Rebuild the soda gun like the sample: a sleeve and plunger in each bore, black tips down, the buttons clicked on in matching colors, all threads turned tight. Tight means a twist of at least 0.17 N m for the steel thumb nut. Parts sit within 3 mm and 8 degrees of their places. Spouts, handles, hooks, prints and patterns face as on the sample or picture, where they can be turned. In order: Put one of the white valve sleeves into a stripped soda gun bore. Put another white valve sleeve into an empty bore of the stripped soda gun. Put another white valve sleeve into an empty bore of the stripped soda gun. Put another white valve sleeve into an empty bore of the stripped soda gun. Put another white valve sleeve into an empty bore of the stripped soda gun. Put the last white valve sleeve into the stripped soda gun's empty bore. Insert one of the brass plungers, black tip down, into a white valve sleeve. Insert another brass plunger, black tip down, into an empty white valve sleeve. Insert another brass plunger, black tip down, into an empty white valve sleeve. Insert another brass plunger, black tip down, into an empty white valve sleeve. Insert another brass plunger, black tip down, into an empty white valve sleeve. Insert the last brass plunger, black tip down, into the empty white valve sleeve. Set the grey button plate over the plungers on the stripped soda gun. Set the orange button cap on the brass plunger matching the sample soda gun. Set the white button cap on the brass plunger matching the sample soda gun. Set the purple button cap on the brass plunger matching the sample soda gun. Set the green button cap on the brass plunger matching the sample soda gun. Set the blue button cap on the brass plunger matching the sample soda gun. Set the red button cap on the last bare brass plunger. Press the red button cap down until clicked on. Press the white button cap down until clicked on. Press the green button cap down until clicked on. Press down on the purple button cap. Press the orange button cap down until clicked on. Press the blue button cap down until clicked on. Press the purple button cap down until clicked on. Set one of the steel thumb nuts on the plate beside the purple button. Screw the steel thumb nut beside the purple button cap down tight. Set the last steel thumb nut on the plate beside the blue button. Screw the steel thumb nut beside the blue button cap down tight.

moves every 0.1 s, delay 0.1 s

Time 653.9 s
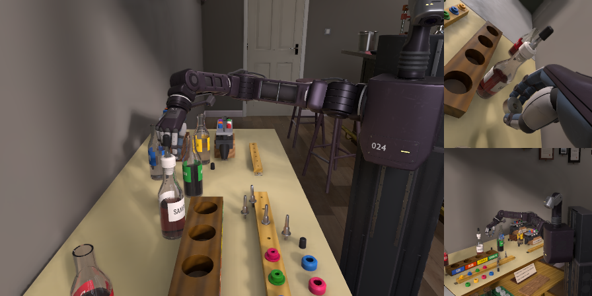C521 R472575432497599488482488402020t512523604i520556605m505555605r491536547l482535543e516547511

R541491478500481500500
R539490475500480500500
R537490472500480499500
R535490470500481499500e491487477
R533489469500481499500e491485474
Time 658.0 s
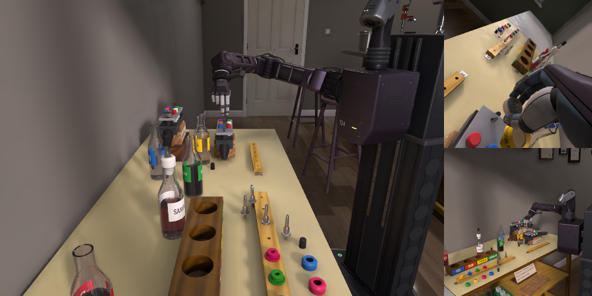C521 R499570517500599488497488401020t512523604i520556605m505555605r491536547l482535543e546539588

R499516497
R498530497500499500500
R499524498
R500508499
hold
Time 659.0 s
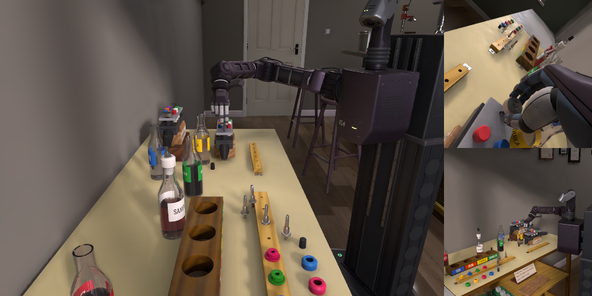C521 R498579516500599490498490401020t512523604i520556605m505555605r491536547l482535543e545542588

R500503499503500501500
R501505499
R501506500
R501505500
R501504499
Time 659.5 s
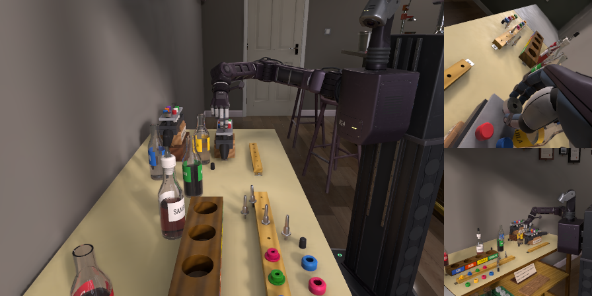C521 R498581516499600492498492400020t512523604i520556605m505555605r491536547l482535543e545543588

R501504499
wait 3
R501500499t501511497i499495499m500495499
Rt500501500i500500501m500499500
Rt500498500i500502500m500502500
Rt500496500i500504500m500504500
Rt500491499i500510499m500510499r500500501l500500501
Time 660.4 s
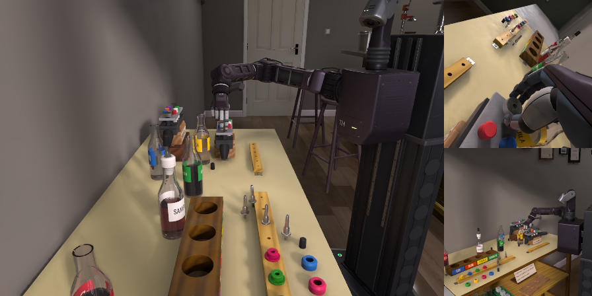C521 R498583516499600492498492400024t512520605i520557606m505556606r491536547l482535543e545543588

Rt500492500i500508500m500510500r501497503l501498502
Rt500495500m500506500r500499505l500498504
Ri500501500r500499503l500499503
R501499495502500500500r500500502l500500502
R501498489507500499500t501501500r500500502l501500501
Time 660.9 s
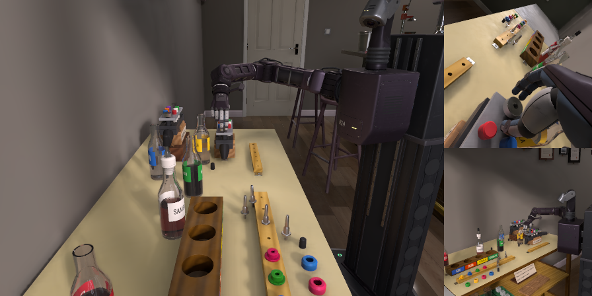C521 R498583516499600492498492400041t512512604i520566605m505566605r491534551l481533547e544543587

R503498486508500499500l501500501
R507499489r500500502l500500501
R510499491r500500502l500500501
R509499489t501507500l500500501e499496498
R505499486t501508500r500500502l500500501e497494495
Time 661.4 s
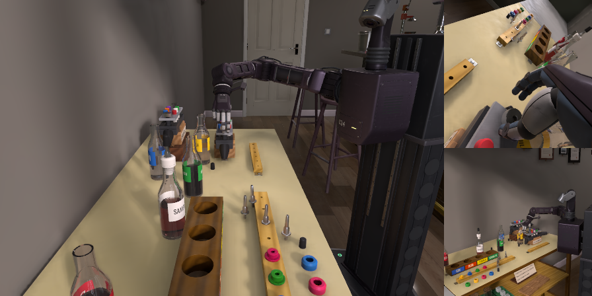C521 R501583512500600500498500400046t513507605i520566605m505566605r492534554l482533548e542540584

R499499486t499510500l500500501
R494500488t497510499
R489500491t495508499l501500501
R487500496t493505499
R488500501t492500500
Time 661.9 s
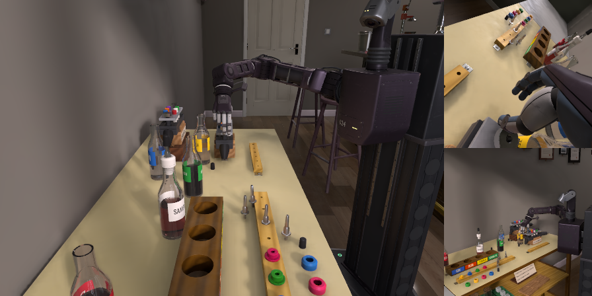C521 R499582506500600500498500400034t516519604i520566605m505566605r492534556l482533550e539539579

R490500506t494497500
R493500510t496495500
R497500511t498493501
R502500511t500491501
R507500510t501491501
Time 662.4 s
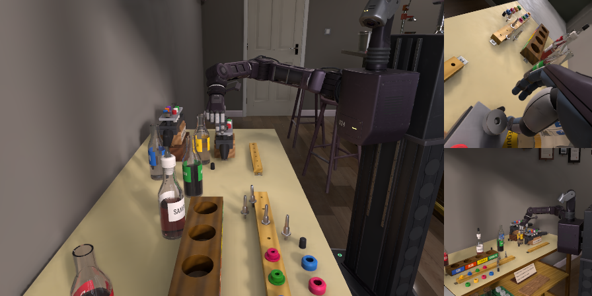C521 R495583510500600500498500400035t508519604i520566605m505566605r492534556l482533550e539540581

R511500507t503493501
R514499502t505495500
R515499498t506498500
R512499493t507501500
R508499489t506504500
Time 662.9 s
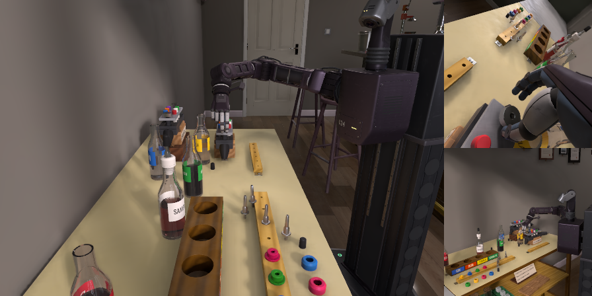C521 R500583512500600500498500400046t510507604i520566605m505566605r492534556l482533550e542541584

R504499487t505506500
R499500486t502508500
R495500488t499510500
R490500491t496510500
R487500496t494507500
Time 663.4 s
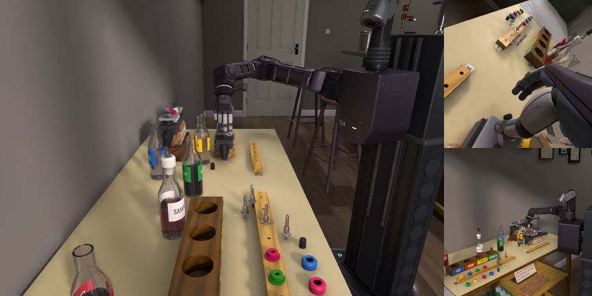C521 R501583507500600500498500400040t520513604i520566605m505566605r492534556l482533550e539540581

R486500501t492503500e496497494
R489501506t492498500
R493501510t493495500
R497500512t495492501
R502500513t498490501
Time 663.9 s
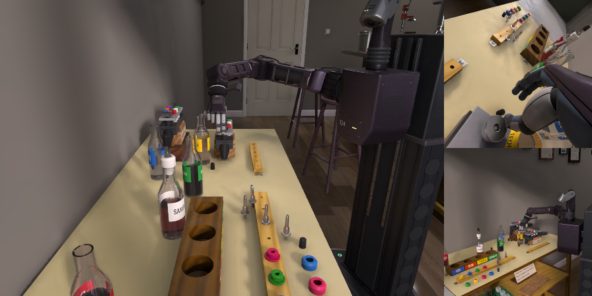C521 R495583508500600500498500400032t510522603i520566605m505566605r492534556l482533550e539540580

R507500511t501490501
R511500507t503491501
R513499502t506494501
R514499498t507498501
R512500494t508501500
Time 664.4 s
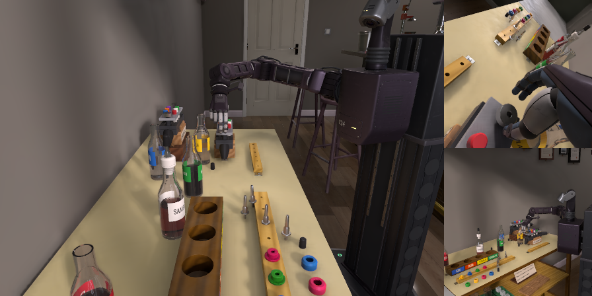C521 R499583513500600500498500400046t508507605i520566605m505566605r492534556l482533550e542541584

R508500490t507504500
R504500487t505506500
R499499486t502508500
R494499488t499509499
R490500491t496509499
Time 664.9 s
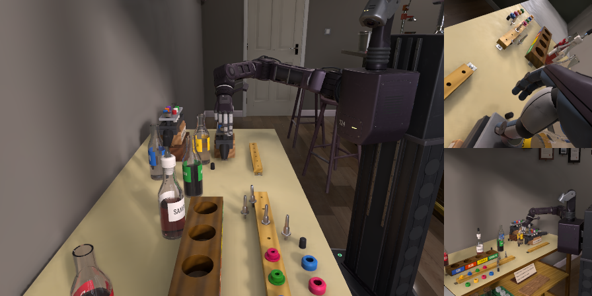C521 R501583507500600500498500400044t519509605i520566605m505566605r492534556l482533550e540540581

R488500496t494507499
R487500502t492503500
R489500507t492499500
R493501510t493496501
R497501512t495493501
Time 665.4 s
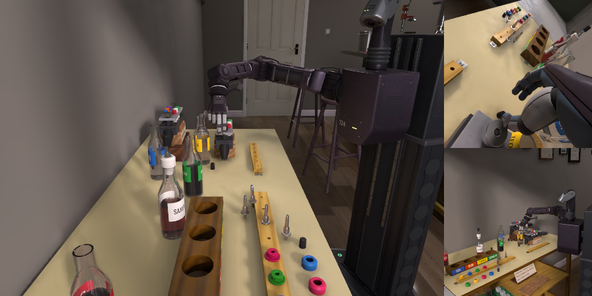C521 R495583507500600500498500400032t513522603i520566605m505566605r492534556l482533550e538541579

R502500512t498491501e506499508
R507500511t500490501e507499509
R511500507t502491501e508500510
R514500503t505494501e507501509
R514499498t507497501e505500506
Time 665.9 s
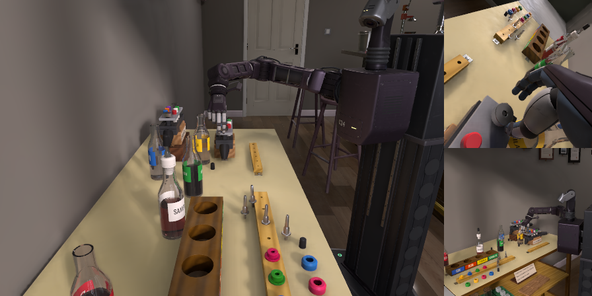C521 R497583513500600500498500400043t506510604i520566605m505566605r492534556l482533550e542541584

R512500494t508501500e502499502
R509500489t507504500
R504499487t505507500
R499499487t502508500
R497500489t499510500
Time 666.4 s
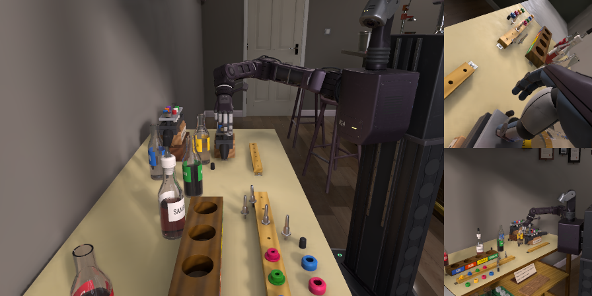C521 R502583509500600500498500400047t517506605i520566605m505566605r492534556l482533550e541540583

Rt496510499
Rt494510499
Rt494505499
Rt494502500
R498500499t494499500
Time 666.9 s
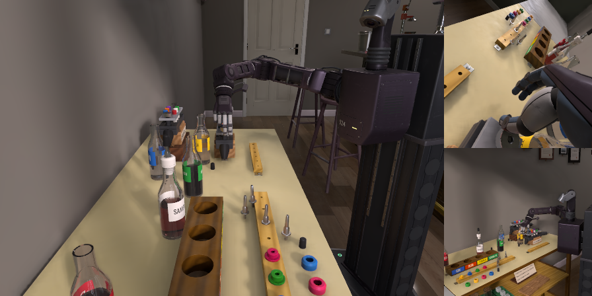C521 R501583507500600500498500400035t515518604i520566605m505566605r492534556l482533550e540540581

R497500498
R496501497t495496500
R495501498t495495501
R494501499t495493501
R494500500t494492501
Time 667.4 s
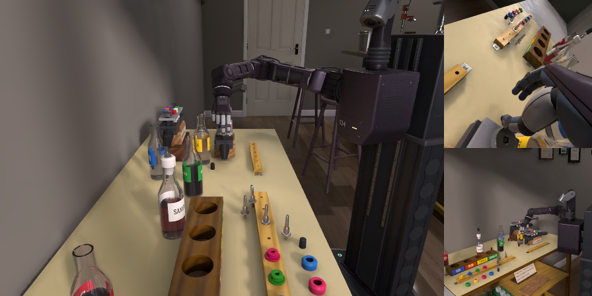C521 R499583506500600500498500400034t513519604i520566605m505566605r492534556l482533550e539540580

R495501500t495491500
R495501502t496490500
R495501503t496490500
R496501504t497489500
R497501504t499489500
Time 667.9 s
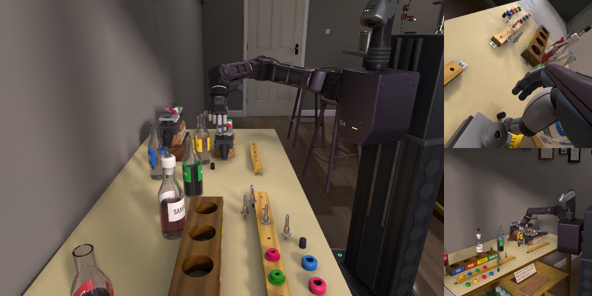C521 R496583506500600500498500400036t509517604i520566605m505566605r492534556l482533550e538540579

R497501505t500488500
R499500505t503491500
R500500505t504492500
R500499505t505496500
R501499505t505497501
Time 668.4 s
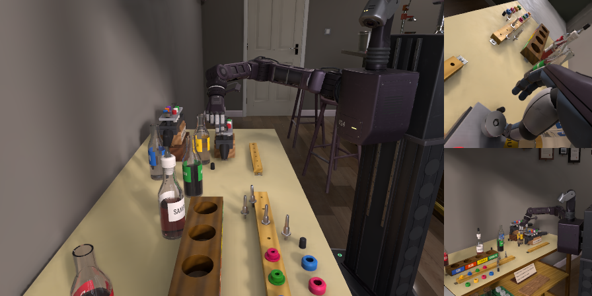C521 R495583509500600500498500400044t509509604i520566605m505566605r492534556l482533550e538541580

R502499505t505498501
R503499505t505500501
R504499504t505502500
R504500503t504502500
R505499503t504502500
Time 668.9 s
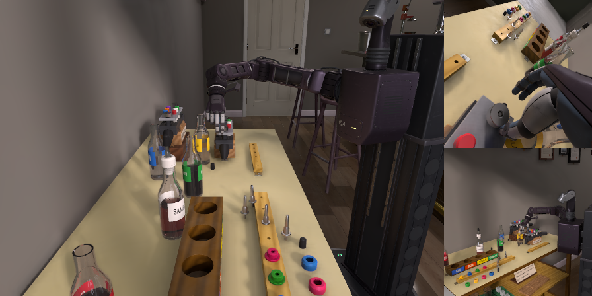C521 R495583511500600500498500400044t511509605i520566605m505566605r492534556l482533550e540541581

R506499503t505502500
R507499503t506502500
R508499502
R507499500t508501500
R505499499
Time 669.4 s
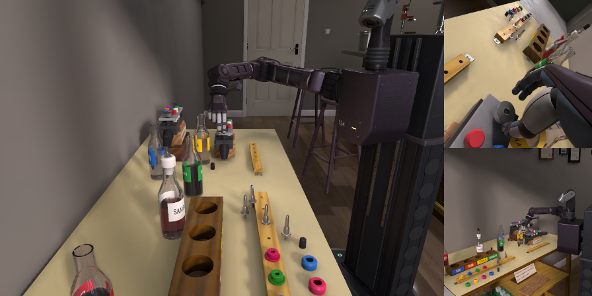C521 R497583513500600500499500400042t511511604i520566605m505566605r492534556l482533550e541541583

Rt507503500
Rt507504500
Rt507505500
R503499502t508505500
R504499507t508506500
R505499508500497500500t502504500i500499500m501498500
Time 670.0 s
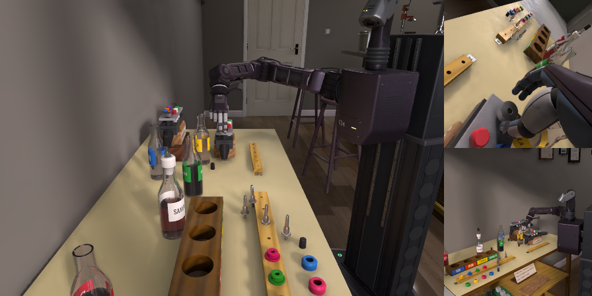C521 R498583515500600500499500400040t517514605i520566605m505566605r492534556l482533550e542542585

R503499505500491500500t497509499i500495500m500494499r500500498l500500499e499499499
R501499501500486500500t497515497i499490499m500491498l500500498e495499494
R500499499500484500500t497500500i500498500m500499500r500500501l500500501
R501498499500484500500m500502501r500500501l500500501
R501498498501484500500t497494501
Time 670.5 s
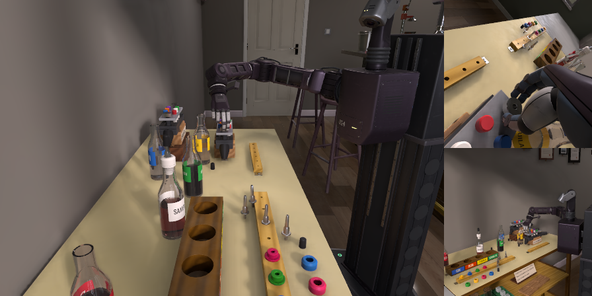C521 R498583516500600500522500402029t514519604i520561605m505561605r492534556l482533550e540542582

R501499499501488500500
R501499499500494500500t500499500
hold
R501500500
hold
R501500499500501500500t500505500i500495500m500495500
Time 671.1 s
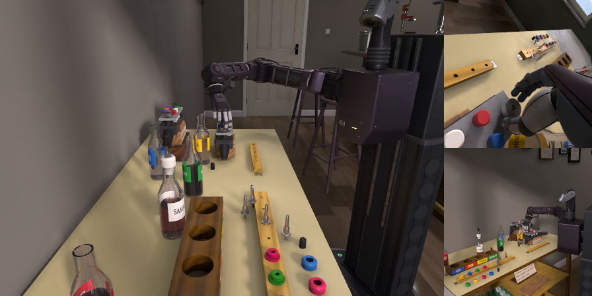C521 R498583516500600500533500406033t513516604i520562605m505562605r492534556l482533550e538542580

R501502499500503500500
R501502500t500505500i500495500m500495500
Rt500499500i500495500m500495500
R501500499501501500500i500499500m500495500
Rt501507498i499497499m500497498
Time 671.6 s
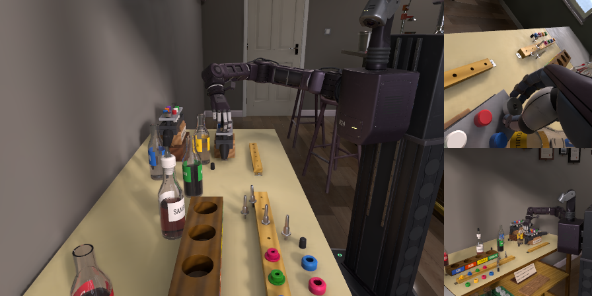C521 R498583516500600500530500405024t512520605i520556606m505556606r492534556l482533550e539542580

R501500500500501500500t502522494i498490497m500491496r500500498l500500498
R501500500500502500500t503532487i498485495m499486493
Rt503525491i499487496m500488495r500500497l501500498
R501499499500501501500m500487495l501501498
R501499499500505501500t504526490i498486495m500486494r500500498
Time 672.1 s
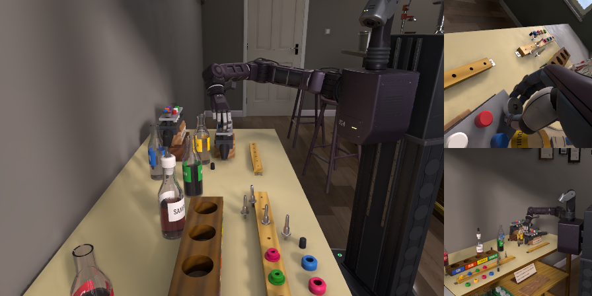C521 R498584516500600500528500404020t512523604i521555605m505555605r492534553l482533548e539542581

R501499499500513500500r500500498l500500498
R501499499500518500500t505527489r500500498l500500498e510495511
R501499499500519500500t506531487i497485495m499484493r500500498
R501499499500520500500t507534484i497483494m499482492r500500498l500500498
R501499499500520500500t508534484r500500498l500501498
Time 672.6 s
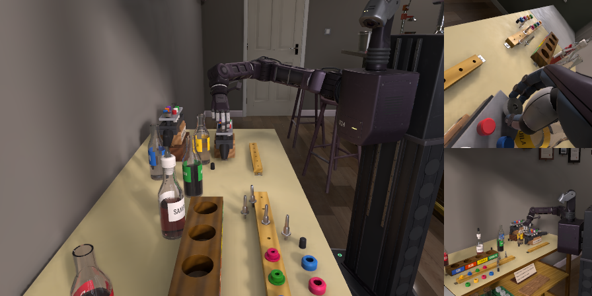C521 R499584516500600500502500400019t510523604i521554605m505555605r492534550l482534545e543541585

R501499499500520501500m500482491r500501498
R502499499500520500500t511534483
R502499499500520500500
R502499499500520500500
R502499499500517500500t514534484r500501499
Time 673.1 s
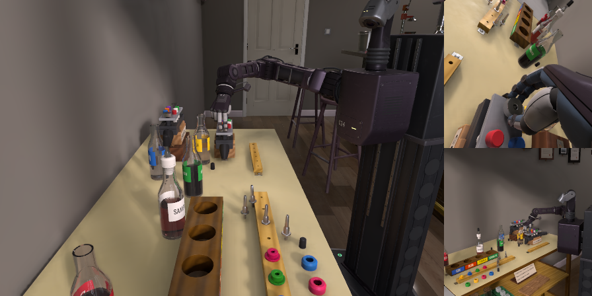C521 R498584516500600500466500406018t506524603i522553605m507555605r492534548l482535543e547540590

R502499499500512500500
R502499498500508500500t516534483i495484493m497481490
R501499499500507500500
R500499499500507500500
R500499499500507501500t516535482m500482491r499501500e502495501
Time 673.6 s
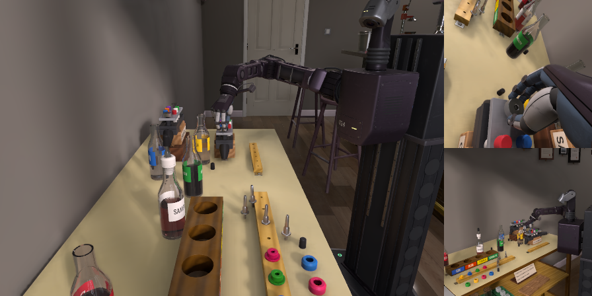C521 R499584516500600500449500414018t508523604i521553605m504555605r492535547l482535543e548540590

R500499499500507501500
R500499499500507500500
R500499499500507500500
R501500499500498500500t515535482m502484493
hold
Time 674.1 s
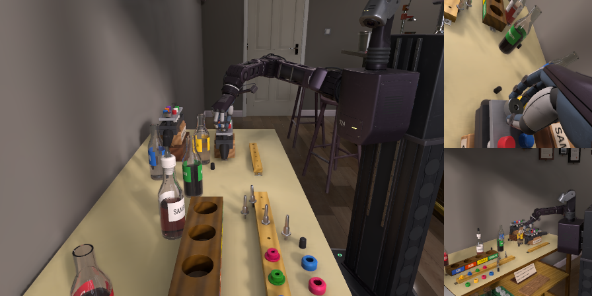C521 R499584516499600500440499420018t509523604i520553605m502554604r491536547l482535543e549539591

hold
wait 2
R500498499t508519494i498491497m501491497
R499497499t499500500i500500501m500499500
R499496499t500498500i500502500m500502500
R500496500t500497500i500504500m499504500
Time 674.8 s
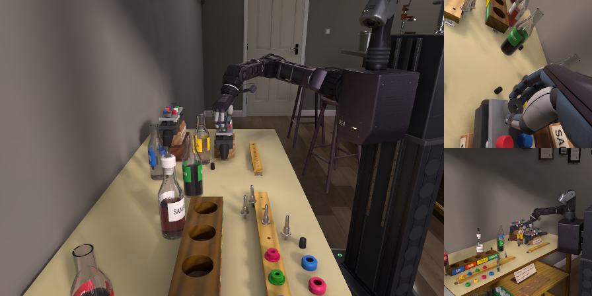C521 R498583516500600500444500417021t509521604i521555606m504555605r491536547l482535543e549539590

Rt502494500i500507500m500508500r500500501l500500501
Rt502495500i499507500m501505500r500500503l501498502
Rt502497500i499503500r500500504l500499504
Rt501500500m501500500r500499503l500499503
Rt501501500m501500500r500499502
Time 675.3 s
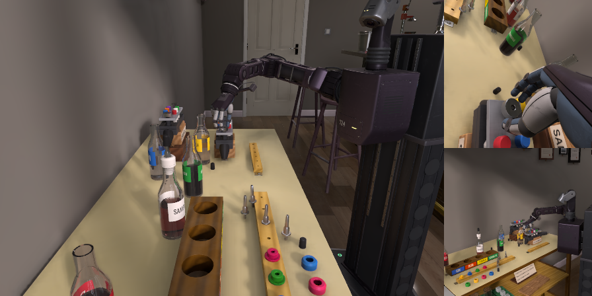C521 R498582516500600500443499418034t512516604i520562605m504562605r491536551l482533546e549538591

Rr500498504l500500501
Rl500500501
Rl501500501
Rl501500501
Rr500500501l501500501
Rl500500501
